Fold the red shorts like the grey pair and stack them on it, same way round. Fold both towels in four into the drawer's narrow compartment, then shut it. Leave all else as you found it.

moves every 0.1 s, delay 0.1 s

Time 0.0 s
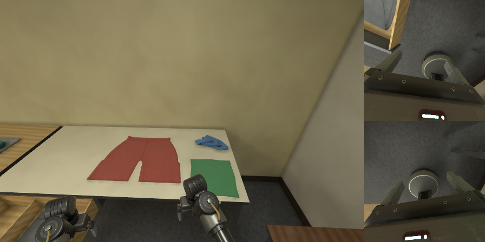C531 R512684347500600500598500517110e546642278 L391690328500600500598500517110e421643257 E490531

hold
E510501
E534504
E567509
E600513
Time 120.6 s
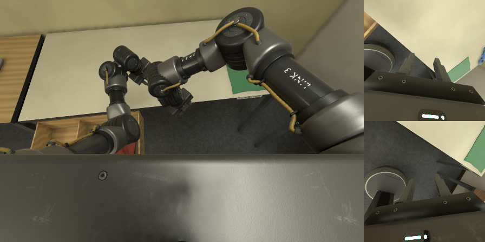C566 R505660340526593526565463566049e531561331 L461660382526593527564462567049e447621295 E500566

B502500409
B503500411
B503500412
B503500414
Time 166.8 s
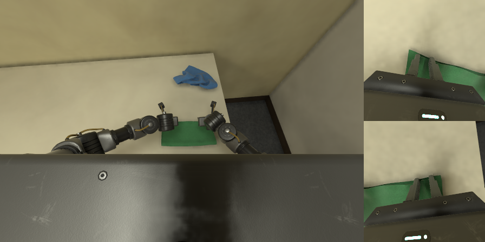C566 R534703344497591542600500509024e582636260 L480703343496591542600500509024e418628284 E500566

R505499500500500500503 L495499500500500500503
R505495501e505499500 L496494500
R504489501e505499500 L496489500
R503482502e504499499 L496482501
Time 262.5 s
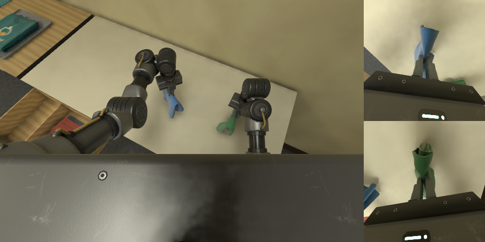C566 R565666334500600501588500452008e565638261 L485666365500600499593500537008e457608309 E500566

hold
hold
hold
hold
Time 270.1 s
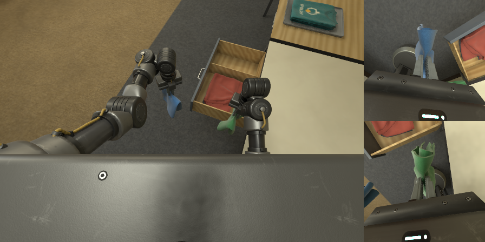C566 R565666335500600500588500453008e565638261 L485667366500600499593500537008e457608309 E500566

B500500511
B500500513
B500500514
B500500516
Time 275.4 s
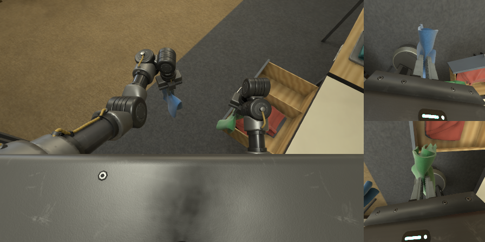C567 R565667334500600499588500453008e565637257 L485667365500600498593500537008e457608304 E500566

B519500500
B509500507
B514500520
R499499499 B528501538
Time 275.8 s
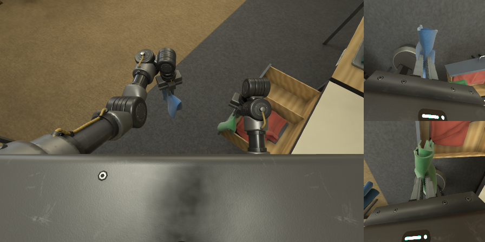C566 R565666335500600500588500453008e565638261 L485666366500600499593500537008e457608309 E500566

L497503504 B540502553
B549503565
R497502506 B554503571
L498499500 B555504572
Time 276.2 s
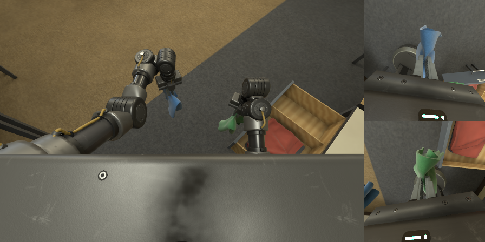C566 R565667334500600500588500453008e565638256 L485667365500600499593500537008e458608306 E500566

B553503570
B547503561
B537502547
B526501534
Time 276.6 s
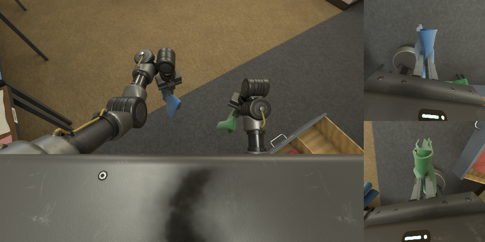C566 R565667335500600500588500453008e566638258 L485667365500600499593500537008e459608307 E500566

R502499497 L502499498 B512501514
L503497496 B505500502
R502497494 B506500494
B512500489
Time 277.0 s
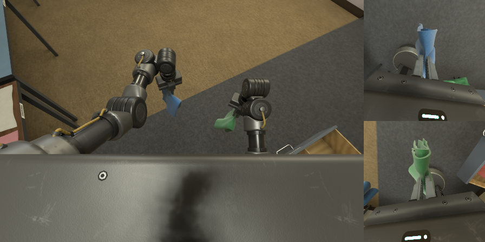C566 R565667335500600500588500453008e565638261 L485666366500600499593500537008e457608309 E500566

B518500484
B524500479
R501502503 L500502504 B530500475
B535499470
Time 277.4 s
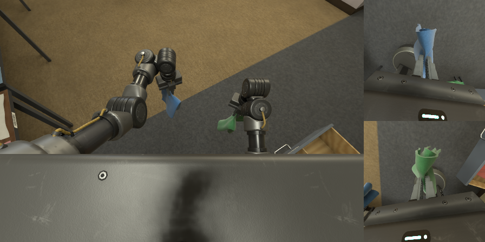C566 R565667334500600500588500453008e565638260 L485667365500600499593500537008e457608306 E500566

B540499465
L502500499 B545499462
L501501501 B550498459
B554498454
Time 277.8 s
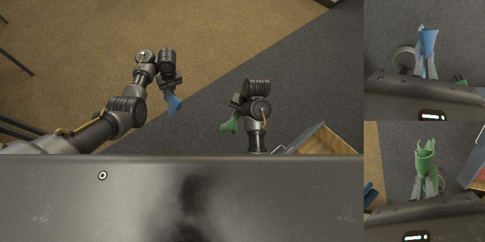C566 R565666335500600500588500453008e564638260 L486666366500600499593500538008e456608307 E500566

R500501501500501500500 L500500501500501500500 B558498451
R501500500 L501500500 B562497449
B565497444
B569496443
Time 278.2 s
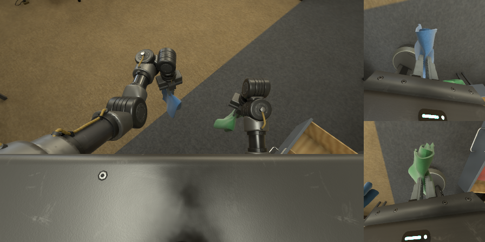C566 R565667335500600500588500452008e565638259 L486666366500600499593500537008e456608305 E500566

B572496441
B573496440
B575496438
B576495437
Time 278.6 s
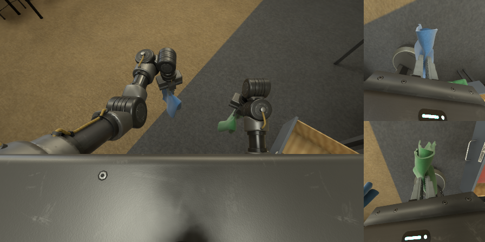C566 R565667334500600500588500452008e565638258 L486667366500600499593500537008e456608304 E500566

B578495435
B580495435
B579495437
B580495435
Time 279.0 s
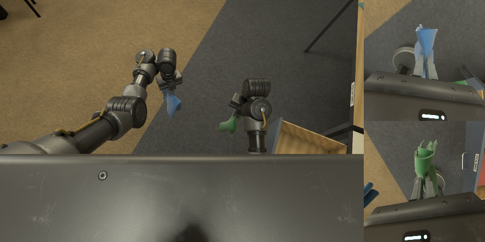C566 R565667334500600500588500452008e564638259 L486667366500600499593500537008e455608304 E500566

B579495436
B578495437
B576495438
B575495439
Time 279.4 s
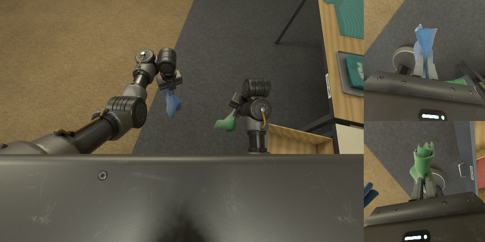C566 R565667334500600500588500452008e565638258 L486667366500600499593500537008e455608304 E500566

B573496441
B570496444
B566496446
B564496448
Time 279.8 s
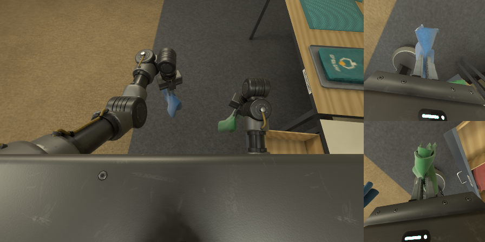C566 R565667334500600500588500452008e565638258 L486667365500600499593500537008e455608304 E500566

B560497452
B555497456
B551497459
B548498462
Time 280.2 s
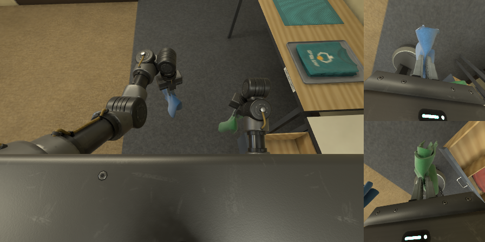C566 R565667334500600500588500452008e565638259 L486667365500600499593500537008e455608305 E500566

B542498468
B537498470
B532499474
R500499499 B526499481
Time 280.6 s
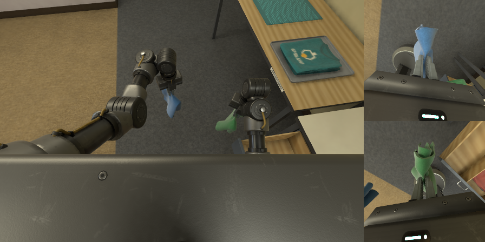C566 R565667334500600500588500452008e565638260 L486667365500600499593500537008e456608306 E500566

B521499485
R498498499 L498499499 B515499488
B510499493
R499499499 B504499496
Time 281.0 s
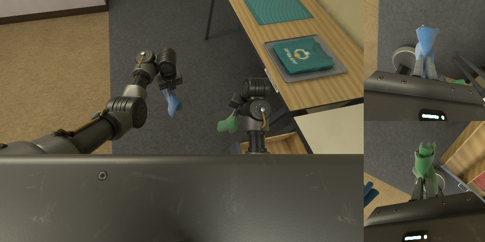C566 R565667334500600500588500452007e565638260 L485667366500600499593500537008e457608308 E500566

B501499494
B501499486
B503499476
R502501500 L502500500 B505499468
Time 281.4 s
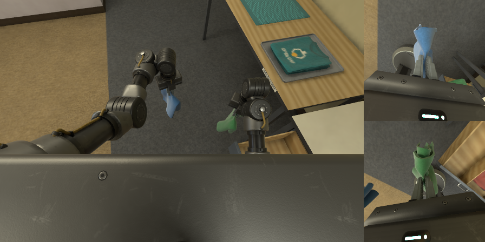C566 R565666335500600500588500452007e565638262 L486666366500600499593500537008e456608309 E500566

B506499461
B508499453
B509499446
R501499499 L501499499 B509499441
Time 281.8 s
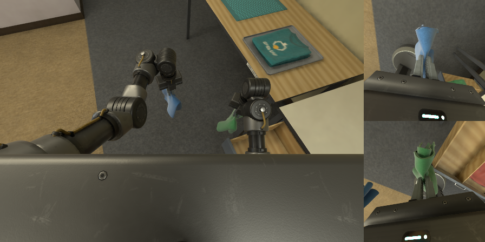C566 R565667334500600500588500452007e565638262 L486667366500600499593500537008e455608307 E500566

B510499435
B511498427
B512498423
L501500501 B513498420
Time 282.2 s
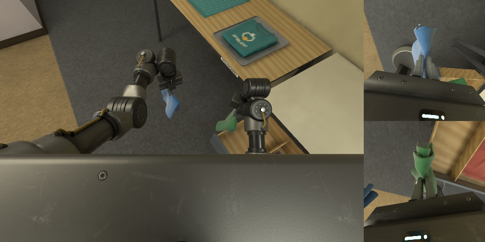C566 R566667334500600500588500452007e564638262 L486666366500600499593500537008e455608307 E500566

B513498418
R500500499 L500499500500501500500 B513498415
B513498415
B513498413
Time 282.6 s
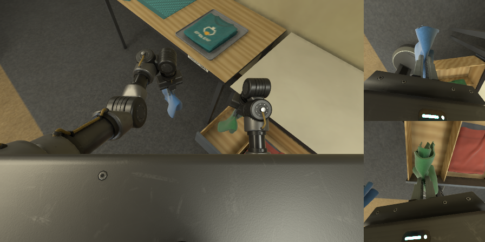C566 R565667334500600500588500452007e564638262 L486667366500600499593500537008e454608307 E500566

L501500499 B513498414
B513498416
B512498419
B512498422
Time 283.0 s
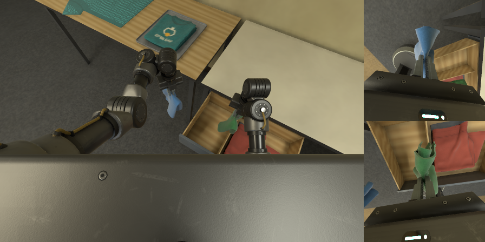C566 R565667334500600500588500452007e564638262 L486667366500600499593500537008e454608307 E500566

B511498426
B510498433
L499500500 B509498438
R499499500 B508498445
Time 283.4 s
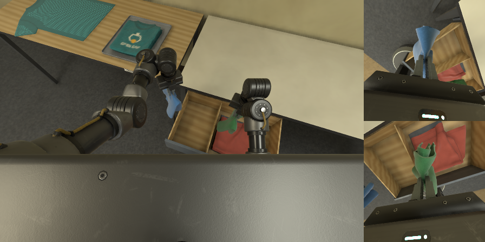C566 R565667334500600500588500452007e564638262 L486667366500600499593500536008e455608307 E500566

B506498453
B505498460
L498499499 B504498466
B503498475
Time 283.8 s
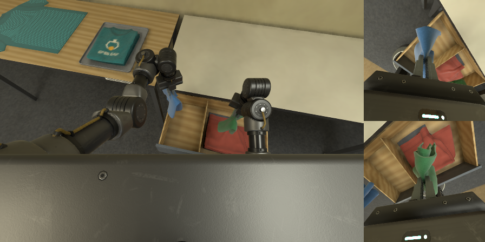C566 R565667334500600500588500452007e565638262 L486667366500600499593500536008e456608308 E500566

B501498485
R498499500 L499500500
hold
L498499499
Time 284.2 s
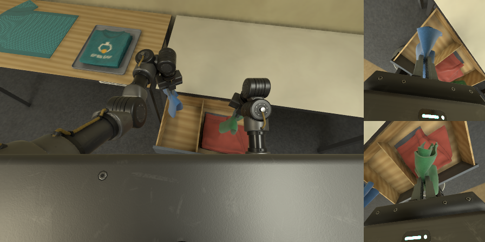C566 R565667334500600500588500452007e565638261 L485667366500600499593500536008e457608309 E500566

L499499499500500500500
hold
hold
hold
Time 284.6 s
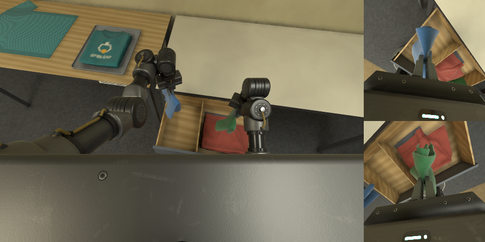C566 R565667335500600500588500452007e565638261 L485667366500600499593500537008e457608309 E500566

hold
B500500500
hold
hold
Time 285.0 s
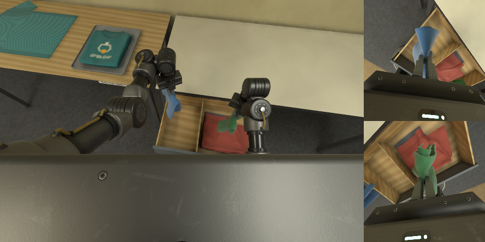C566 R565666335500600500588500452007e565638261 L485666366500600499593500537008e457608309 E500566

hold
hold
hold
hold
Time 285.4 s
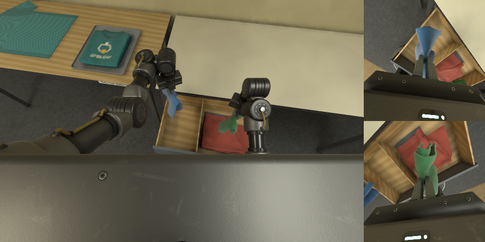C566 R565667335500600500588500452007e565638261 L485666366500600499593500537008e457608309 E500566

hold
hold
hold
hold
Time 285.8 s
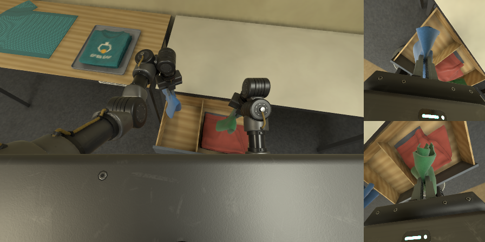C566 R565667335500600500588500452007e565638261 L485666366500600499593500537008e457608309 E500566

hold
hold
hold
hold
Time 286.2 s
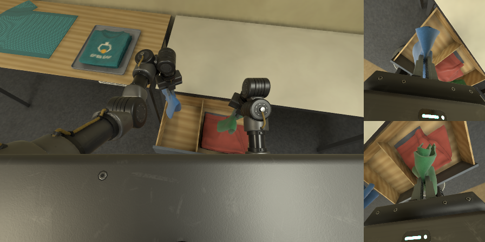C566 R565667335500600500588500452007e565638261 L485666366500600499593500537008e457608309 E500566

hold
hold
hold
hold
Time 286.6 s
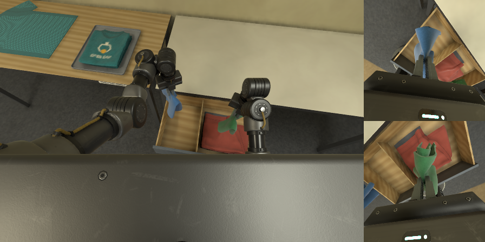C566 R565667335500600500588500452007e565638261 L485666366500600499593500537008e457608309 E500566

hold
hold
hold
hold
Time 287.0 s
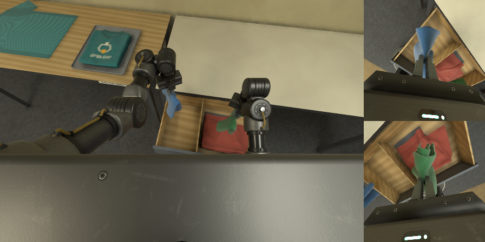C566 R565667335500600500588500452007e565638261 L485666366500600499593500537008e457608309 E500566

hold
hold
hold
hold
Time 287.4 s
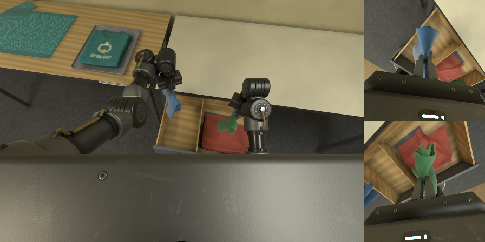C566 R565667335500600500588500452007e565638261 L485666366500600499593500537008e457608309 E500566

hold
hold
hold
hold
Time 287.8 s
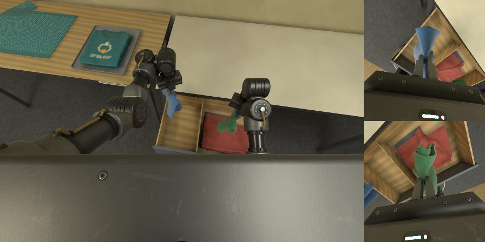C566 R565667335500600500588500452007e565638261 L485666366500600499593500537008e457608309 E500566

hold
hold
R503499506503501500500 L501501501500498500500
R507498512506502499500 L503501502501495499500
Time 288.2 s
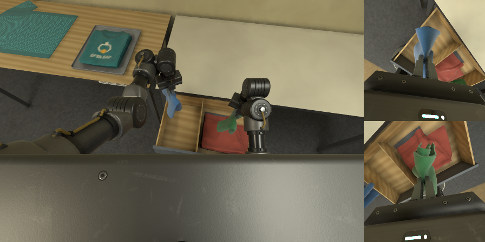C566 R565667335500600500588500452007e565638261 L485666366500600499593500537008e457608309 E500566

R510498516509502499500 L504501504502493499500e499505495
R511498518510502499500 L505502504502493499500e499506494
R512497519511502499500 L506502504502492499500
R513496520512503498500 L506502504502491498500
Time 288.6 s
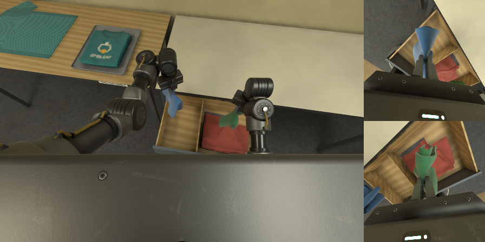C566 R569666341501599512587505451007e566638261 L487667367501600501589499545008e456610308 E500566

R512496520513503498500 L506502505502490498500
R512496520514503499500 L506502505502490498500
R511495519514503499500 L506502505502490499500
R510494518515503498500 L507503505502489498500
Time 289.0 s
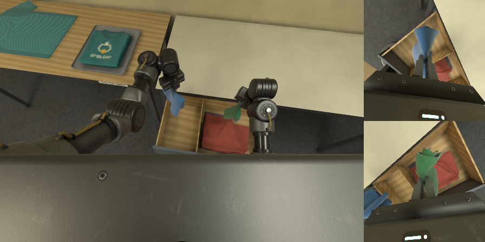C566 R574664349504596529585512449007e569638260 L489668369503600503583496556008e455611307 E500566

R507494514515503498500 L507502506502488498500
R506494511515502498500 L507502506502488498500
R503494507513498497500 L507502506503488499500
R502493505511494494500 L507503506503488499500
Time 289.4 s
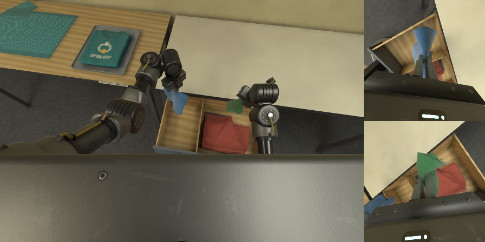C566 R576662355508588546584519449007e572638256 L492669371504600506573493568008e455611307 E500566

R500493503508490493500 L508503506503488498500
R501492502507488492500 L508503506502488498500
R500492502506487492500 L508503506502487498500
R500491502506487492500 L507502506502487498500
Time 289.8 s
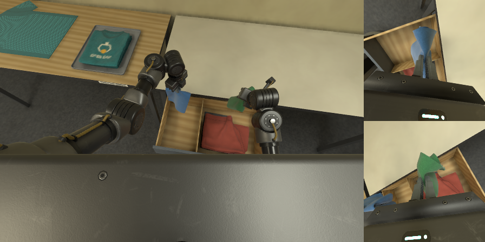C566 R577659356509582557592515463007e578638251 L495671374504599510561489579008e455611306 E500566

R500490502506487492500 L508502506503488498500
R500490502506487492500 L508503506503488498500
R500490502506488492500 L507503506502488498500
R500490501506488492500 L507502506502488498500
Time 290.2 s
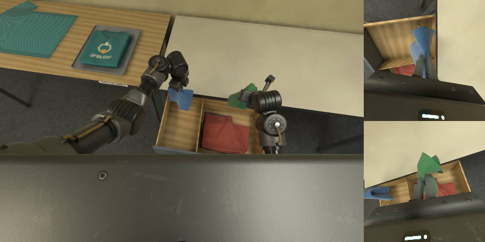C566 R577656357507576564598507480007e579638248 L498672376505599514546485587008e455611306 E500566

R500490501506488492500 L507502505502489499500
R500490501506489493500 L507502505502490499500
R500490501505490494500 L506502504502490499500
R500491500505490494500 L505502505502490498500
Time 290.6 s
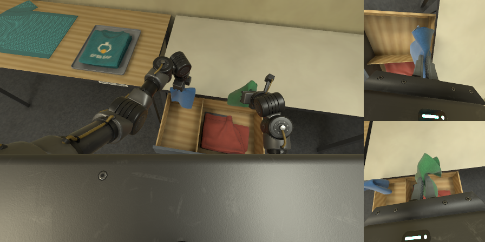C566 R577652357505570571600498495007e579638246 L501673378504599517533483593008e457611307 E500566

R500491500504490494500 L505502504502491498500
R499491500504491494500 L504502504502492499500
R500491500504492495500 L505501503502493499500
R499494500503493495500e513498497 L504501503501493499500
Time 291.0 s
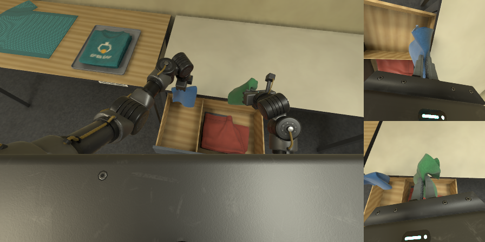C566 R577648357501566575599490507007e581638245 L503674380504598520522480595008e458610307 E500566

R500496500502496497500 L502500502501495499500
L501500501
hold
hold
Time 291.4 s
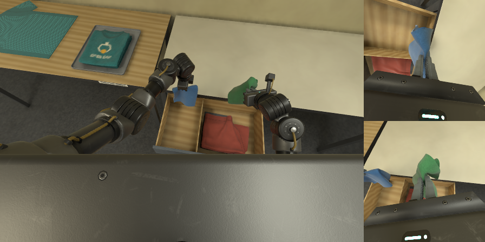C566 R577647357500564577598487512007e584638244 L503674381504598521517479596008e458610307 E500566

hold
R500503499e501503500 L500503500e500501503
R500509499e501509500 L500509500e500507503
R500517500e500517500 L499517500e500516502
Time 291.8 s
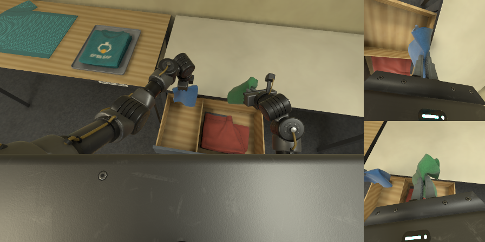C566 R577647357500564577598487512007e585637244 L504674381504598521517479596008e458609307 E500566

R500524500e499522499 L500524500e501521500
R500529500e498523497 L500529500e501522501
R499528500e499523497 L500527500e501522501
R500523500e500522499 L500523500e501522500
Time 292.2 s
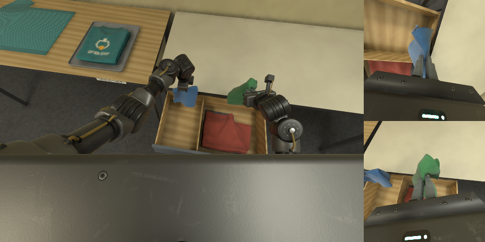C566 R577649357500565576598487512007e584637243 L504676380504598521517479596008e458608307 E500566

R500519500e501522501 L500520500e500522500
R500520500e501522501 L500520500e501522500
R500521500e501522501 L500520500e500523500
R500522500e500523500 L500522500e501523500
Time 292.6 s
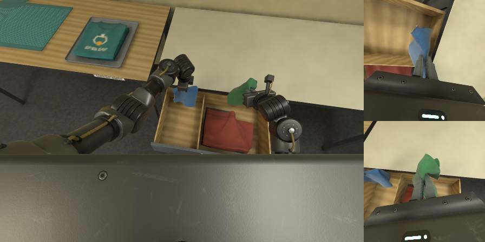C566 R577649357500564577598487512007e584637243 L503676381504598521517479596008e458608308 E500566

R500522500e500523500 L500523499e500523500
R499522499e500523500 L499523500e500523500
R499522499e500523500 L500521500e500523500
R500519500e501523502 L500519500e501524500
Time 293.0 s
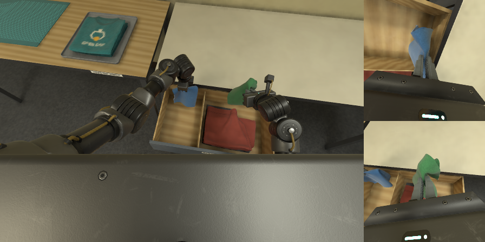C566 R577649357500564577598487512007e584637243 L503676381504598521517479596008e458608308 E500566

R500513500e502519504 L500512500e500520499
hold
hold
L500500499
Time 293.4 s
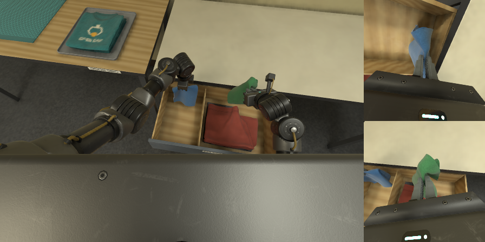C566 R577647357500564577598487512007e585638244 L503674381504598521517479596008e458609307 E500566

hold
hold
hold
hold
